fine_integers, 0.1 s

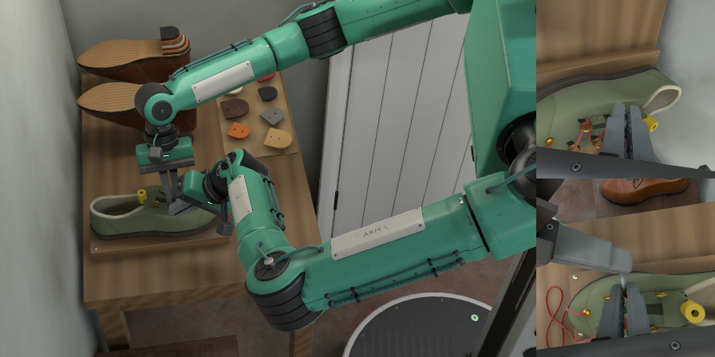R 683 -56 142, -14 38 -92, 96 27 -3, 5. L 669 -22 144, 68 -8 -73, 73 13 67, 4. Base. Camera 414 937 1450, 5 -63 -78, -100 -8 0
68255,-5630,14186,-16794,-22116,-3161,459,66891,-2245,14414,16510,18321,5708,410,0,0,0

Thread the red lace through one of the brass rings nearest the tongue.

68294,-5663,14160,-16817,-22068,-3139,13,66887,-2265,14414,16518,18318,5702,10,2,1,2
